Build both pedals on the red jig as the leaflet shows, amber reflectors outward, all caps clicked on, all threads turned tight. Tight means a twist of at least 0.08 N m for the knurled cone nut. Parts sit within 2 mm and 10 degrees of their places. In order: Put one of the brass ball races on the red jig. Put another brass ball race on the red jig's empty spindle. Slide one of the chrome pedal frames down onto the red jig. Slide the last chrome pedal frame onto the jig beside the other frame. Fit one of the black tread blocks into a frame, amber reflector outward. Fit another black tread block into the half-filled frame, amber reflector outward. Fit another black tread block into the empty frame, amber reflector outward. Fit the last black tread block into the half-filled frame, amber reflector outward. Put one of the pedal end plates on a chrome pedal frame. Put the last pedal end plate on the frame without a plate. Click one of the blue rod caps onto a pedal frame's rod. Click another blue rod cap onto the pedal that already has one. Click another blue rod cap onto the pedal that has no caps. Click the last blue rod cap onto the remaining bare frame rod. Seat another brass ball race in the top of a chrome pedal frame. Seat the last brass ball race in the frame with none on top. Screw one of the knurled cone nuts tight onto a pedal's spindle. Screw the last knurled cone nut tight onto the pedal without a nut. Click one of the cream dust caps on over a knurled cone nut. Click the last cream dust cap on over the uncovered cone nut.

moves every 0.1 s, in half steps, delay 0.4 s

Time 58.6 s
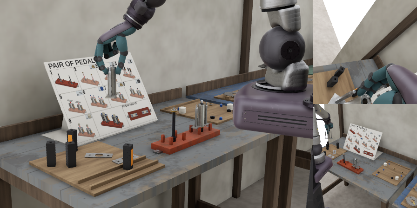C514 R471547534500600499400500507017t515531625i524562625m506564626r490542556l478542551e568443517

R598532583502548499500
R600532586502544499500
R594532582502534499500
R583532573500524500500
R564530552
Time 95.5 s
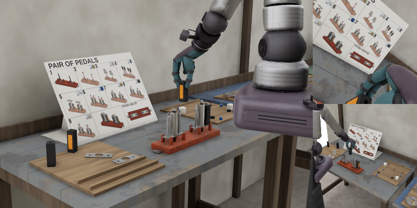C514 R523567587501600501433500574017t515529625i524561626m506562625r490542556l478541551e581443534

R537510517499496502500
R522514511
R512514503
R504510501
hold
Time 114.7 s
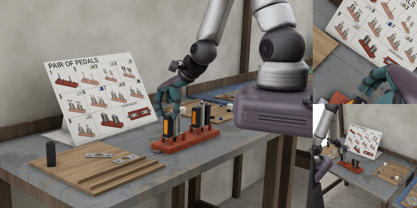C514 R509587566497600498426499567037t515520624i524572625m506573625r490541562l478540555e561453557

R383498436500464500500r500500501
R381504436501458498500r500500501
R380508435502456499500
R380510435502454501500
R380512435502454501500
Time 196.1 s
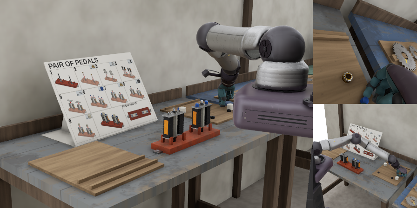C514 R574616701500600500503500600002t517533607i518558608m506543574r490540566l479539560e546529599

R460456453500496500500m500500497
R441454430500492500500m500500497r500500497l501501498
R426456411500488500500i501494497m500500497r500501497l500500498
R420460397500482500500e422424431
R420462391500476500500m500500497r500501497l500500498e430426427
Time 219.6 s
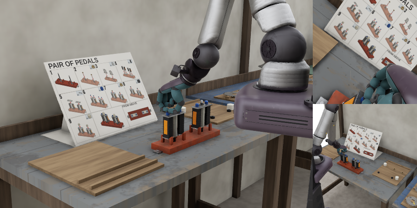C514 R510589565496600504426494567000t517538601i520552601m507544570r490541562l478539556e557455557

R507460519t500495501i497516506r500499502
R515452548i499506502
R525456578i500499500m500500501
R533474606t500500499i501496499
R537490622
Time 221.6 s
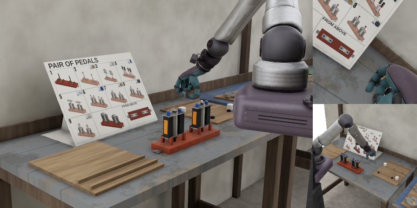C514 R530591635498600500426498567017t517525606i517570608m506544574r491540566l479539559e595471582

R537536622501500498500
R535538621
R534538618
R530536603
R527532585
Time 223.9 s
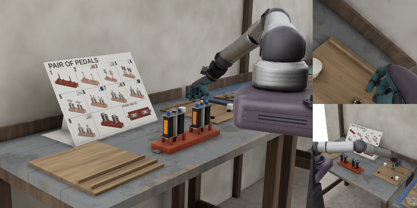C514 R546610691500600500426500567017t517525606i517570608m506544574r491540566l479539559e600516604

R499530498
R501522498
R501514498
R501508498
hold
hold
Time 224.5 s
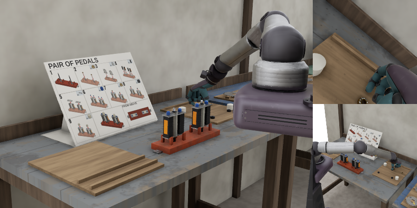C514 R546614691500600500426500567017t517525606i517570608m506544574r491540566l479539559e600520604

hold
R501500496t500503500i500495500
R501498496
Rt500503500
Rt500503500i500496500
Ri500496500
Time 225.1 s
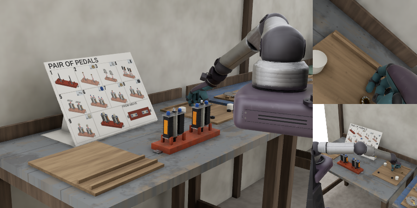C514 R546616691500600500426500567016t517525606i517569607m506544574r491540566l479539559e599521604

Rt500503500i500496500
Rt500503500i500496500
Rt500503500i500496500
Rt500500499i500499499
R501496498t501502498i501497498m500500498r500500498l500500498
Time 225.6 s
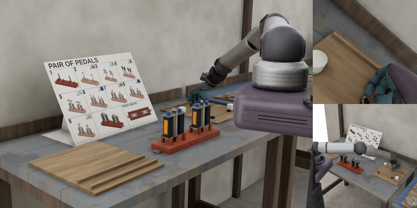C514 R546616691500600500426500567009t517529606i518563607m506544574r491540566l479539559e599521604

R501490498t501505497i501494497m500500497r500500497
R501478496m500500497l501500497
R500464485t500506498i501493497m500500497r500500497
R498454470i501492497m500500497r500500497l501501498
R497442441t500506497m500500497l500500498
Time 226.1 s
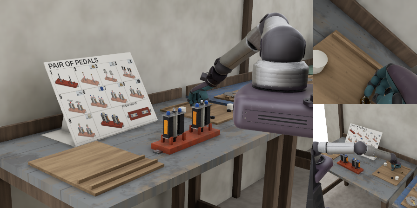C514 R546616691500600500426500567007t517531606i518561607m506544574r491540566l479539559e599521604

R495436411m500500497r499500497l500500498
R494434386
R494438371m500500497r500500497l500501498
R492444364
R493446362m500500497r500501498l500501498
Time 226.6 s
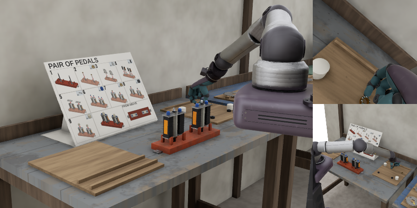C514 R545611688500600500426500567006t518531607i518561608m506544569r491540562l479540556e602512602

R491448362
R491450362
R489452361m500501499r500501499l500501499
R492454360
R492456360
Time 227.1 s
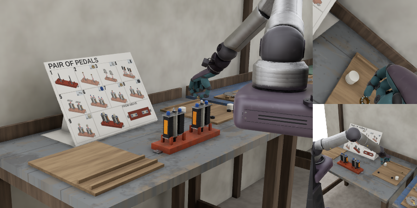C514 R544598665500600501426499567006t518532606i518561608m506544565r490540558l479540553e606487592

R492458360r499502499
R490460359
R490464359
R493474371
R494484388
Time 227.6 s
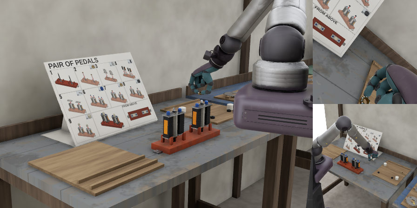C514 R542587633500600501426499567006t518532606i518561608m506545563r490541557l478542551e605468576

R495500417
R498510445
R498516470
R500516487
hold
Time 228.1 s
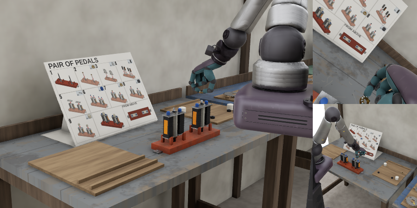C514 R540580607500600501426499567006t518532606i518561608m506545563r490543556l478542551e601455560

hold
hold
hold
hold
R500500500
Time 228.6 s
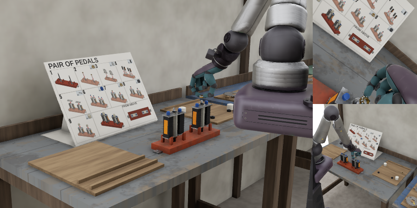C514 R540582598500600500426500567006t518532606i518561608m506545563r490543556l478542551e599454559

R499500502
hold
hold
Rt499506497i502492495
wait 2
R501504498495500503500
R502506499493500504500
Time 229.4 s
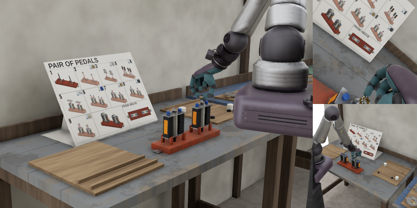C514 R540583598500600500426500567006t518532606i518561608m506545563r490543556l478542551e599454560

R502508499492500506500
R502508499
R501508498498500501500
R500508500
R500508500
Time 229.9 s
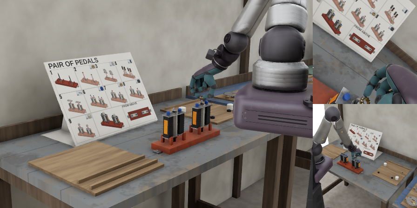C514 R540583598499600498426500567006t517532607i519561608m506545563r490543556l478542551e600455561

R500510500
R501510498
R501512498
R501510498
R500510500
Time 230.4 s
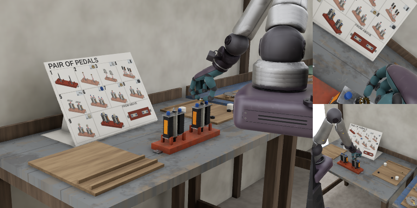C514 R540585598497600496426501567006t517532607i519561608m506545563r490543556l478542551e602457563

R500508500
R500508500
hold
hold
hold
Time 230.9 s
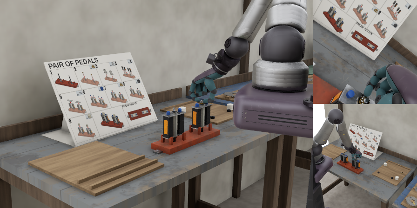C514 R540587598497600496426501567006t517532607i519561608m506545563r490543556l478542551e602458566

R501502498t500503499i500496499
R501500498t500500501i500499500
R501496498t500498500i500502500
R502492499t500495500i500504500
R501488498t500495501i500505500
R501486498t500497500i499504500m500499503r500499502l500499501
Rm500500506r501497503l500500503
R500494500m500500506r500498506l500499503
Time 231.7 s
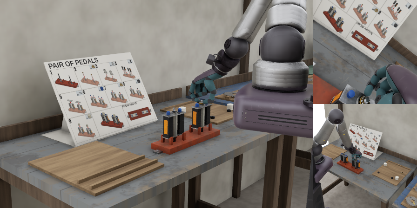C514 R540588598498600496426501567007t517531607i519561607m506545563r490543556l478542551e602459566

Rm500500506r500499504l501498506
Rm500499505
Rm500499504r500500502l500500503
Rm500500503r500500502l500500502
R501498498t500505500i500496501r500500504l501500502
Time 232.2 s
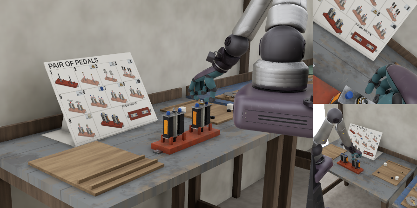C514 R540586598498600496426501567014t517527607i518566607m506544569r490540560l478541554e602457564

R502496499504500501500l501499502
R502496501508500502500i500495500
R502500501510500503500t500503500i500494500
R500502500510500503500
R501504498510500503500t500498499i500499499
R500504500510500503500t501506497i502492496m500500499r500500499l500500499
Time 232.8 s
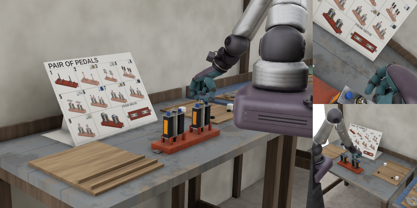C514 R540586598497600496426501567011t517529607i518565608m506544574r490540565l479539559e602457564

R501504498t500502500i500499500m500500501r500500501
R501508498t500503501m500500501
R501510498t500503499i500498499m500500499r500500499
R501512498t500501500i500501500m500500499r500500499
R502514499t500500501i500502501r500500499l500500501
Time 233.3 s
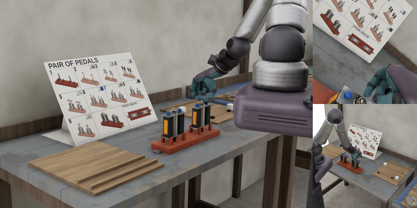C514 R540586599496600503426495567005t517532606i518559608m506544574r490540566l479539560e603458565

R502516499m500500501r500500501
R502518499t500499502i499503502
R502520499t500498502
R505524497
R505526497t501502500i500498500m500500498r500500499l501500498
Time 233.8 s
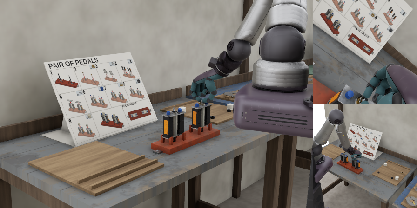C514 R540587599495600505426493567000t517536605i519557606m506544574r490540565l479539559e602459567

R505528497t501506499i501494499m500500497r500500497
R505528497t502509497i502490497m500500497l501500497
Rt502513495i503485494m500500497r500500497l501500497
Rt502515494i502484493m500500497r500500497
Rm500500497r500500497l501500497
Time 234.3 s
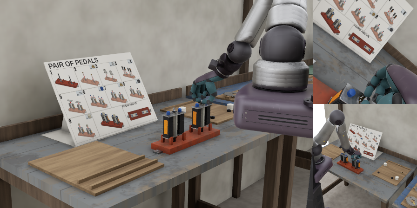C514 R540588598495600505426492567000t517537604i519558605m506544574r490540566l478539560e602460568

Rt503516494i503483493m500500497r500500497
Rm500500497r500500497l500500498
R501522496t501512495i501487495
R503518497t501504499i501495499m500500501r500500501l500500501
R503512497t501499500i501501500m500500502
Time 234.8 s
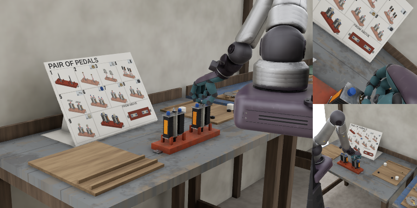C514 R540589598494600506426492567000t518539602i520558604m506544569r490540561l479539555e603461569

R501502496t500496500i500503500
R501492498t500494501i500505501
R500476500t499489503i499510503m500500503r500500502l500500502
R502462509t499489504i497509504m500500504l500500503
R509458534500502500500t499492504i497505503m500500504r500500502
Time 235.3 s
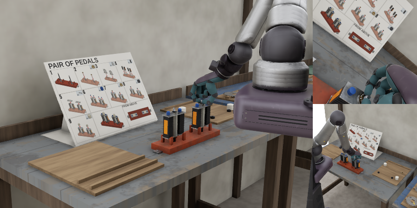C514 R540589598495600505426492567000t519539601i520559603m506544568r490540561l479539555e603461569

R514468565500504500500m500500503r500500502l500500503
R521486598498508499500r500500502
R525502620498512499500r500500502
R526516631498516499500m500500501
R527526633499520498500r500501501
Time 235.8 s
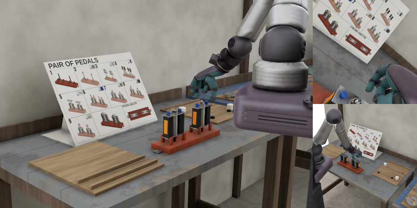C514 R541584601495600505426493567016t518526605i517569607m506544572r490540563l479539558e604458563

R526532631499522498500
R526534631499522498500
R526536631499522498500
R526538631499522498500
R526538629499524498500
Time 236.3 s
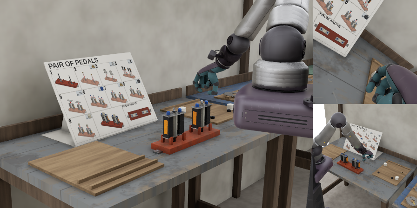C514 R546585627496600503433495574016t517525606i517569607m506544574r490540565l479539559e607463570

R526540629501524498500
R526540629501522498500
R526540629499522498500
R526540629499522498500
R526540629499522498500
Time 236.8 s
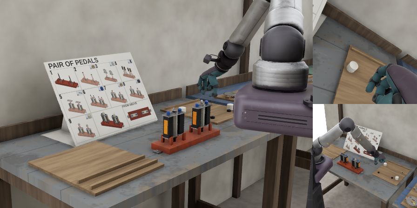C514 R551594654498600501446498584016t517525606i517569607m506544574r490541566l479539559e601474583

R524540628501522498500
R525538626501520498500
R523534613500514500500
R520528596500510500500
R516522572
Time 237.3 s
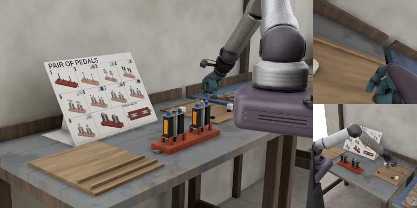C514 R557602682500600500460500592016t517525606i517569607m506544574r490541566l479539559e593489596

R512514550
R507508531
R505504518
hold
hold
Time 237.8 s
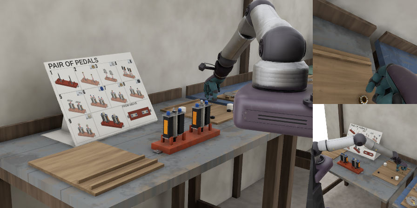C514 R561609704500600499469501595016t517525606i517569607m506544574r490541566l479539559e587510604

hold
hold
hold
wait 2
R501496496
hold
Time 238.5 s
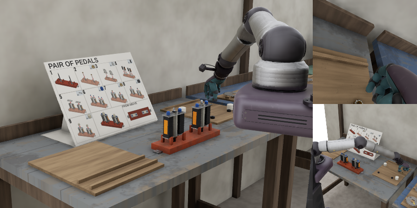C514 R562610707500600499469500595016t517525606i517569607m506544574r490541566l479539559e586516605

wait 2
R502510499
R502522499
R501530496502500501500
R501528496
R501520496
R501514498
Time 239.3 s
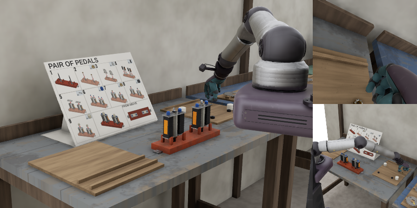C514 R562610707500600500469500595016t517525606i517569607m506544574r490541566l479539559e586516605

hold
hold
hold
hold
Ri500500501
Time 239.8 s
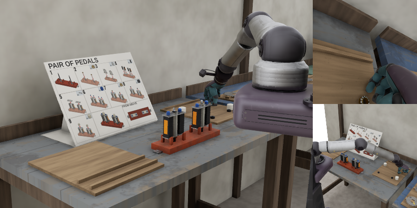C514 R562616707500600500469500595016t517525606i517569607m506544574r490541566l479539559e587520606

Rt500505501i500496501
R501498496
R502498494t500504500i500495500
Rt500502500i501495500
Ri501495500
Rt500497500i501495500
Rt500498500i499500500
Rt500501499i500499499m500500499
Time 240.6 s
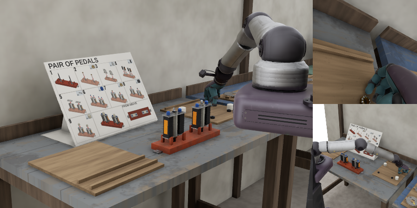C514 R562616707500600501469499595010t517529607i517566608m506544574r490541566l479539559e587520606

Rt501506498i501496498m500500497r500500497l501501498
Rt501508497i501493497
R501492498m500500497l501500497
R501486498i501493497m500500497r500500497l500500498
R500474494m500500497l500500498
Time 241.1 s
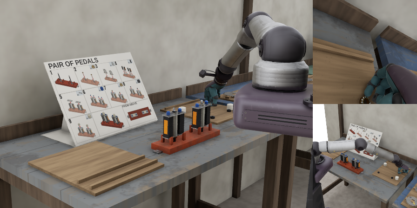C514 R562616707500600500469500595009t517529606i518561607m506544574r490541566l479539559e587520606

R498462487t500506497m500500497r499500497l500500498
R489450466m500500497r499500497l500501498
R481442438500498500500
R470440410500496500500m500500497r500501497l500501498
R465444392500492500500
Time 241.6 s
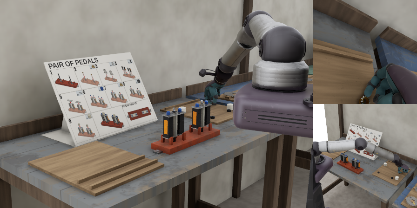C514 R562615706500600500469500595006t518531606i518561608m507544569r491541561l479540556e587519606

R461450380498488499500m500500497l500501498
R460456375498486499500
R458460373498484499500t499506497m500501498r500501499l500501498
R457464372498484499500
R457464372498482499500
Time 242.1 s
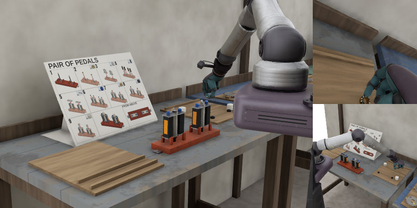C514 R557604694500600501467499594006t518532606i518561608m507544565r490541557l478541553e587498600

R455466372498482499500
R457468370500482500500
R457470370500482500500
R457470370500482500500
R457472372498482501500
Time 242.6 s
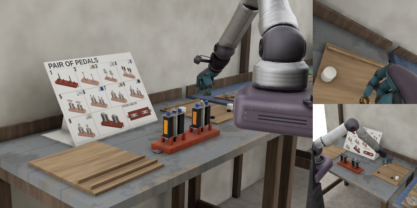C514 R548596668500600500457500590006t518532607i518561608m507545562r490542556l478542551e587479590

R457472372498484501500
R457474372498484499500
R457474370500482500500
R455474370500482500500
R457476370500482500500
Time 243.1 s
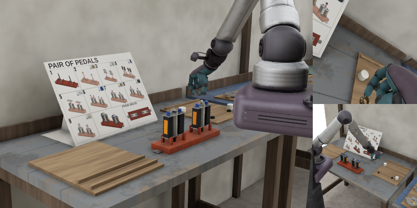C514 R540590644500600501447499585006t517532607i518561608m507545562r490542556l478542551e586465578

R457476370498484499500
R457478370498484499500
R457478372498484501500e476468434
R457482372499484502500e474472434
R457486372499486502500e468476432
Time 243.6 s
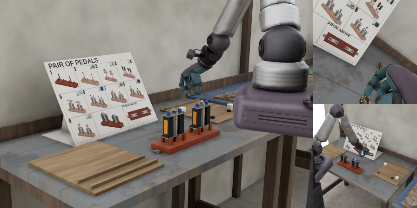C514 R530584614500600501436499577006t517532607i518561608m507545562r490542556l478542551e581455565

R461492380500490500500e463480435
R465496394e464486446
R474504417e467492465
R481510444498498499500
R491516468
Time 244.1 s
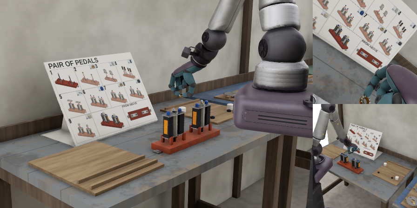C514 R521580588500600500427500569006t517532607i518561608m507545562r490542556l478542551e574449551

R496516484
R500512494
R501506498
hold
R502500501
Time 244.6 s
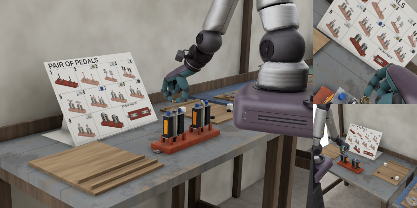C514 R515581571500600500426500567006t517532607i518561608m507545562r490542556l478542551e567447544

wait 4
R501500502
hold
hold
R502500501
hold
hold
